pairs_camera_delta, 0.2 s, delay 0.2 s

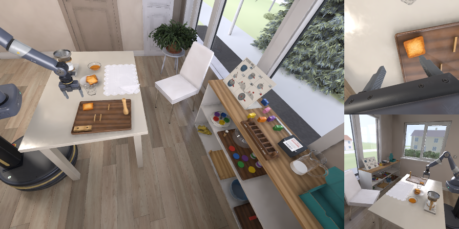R -706 -134 1099, -11 66 75, 95 -16 28, 86. Base. Camera 942, 11 -66 -74

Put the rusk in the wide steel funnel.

position x=+44 y=+24 z=+51 rotation rx=+0.2 ry=-0.5 rz=-0.9
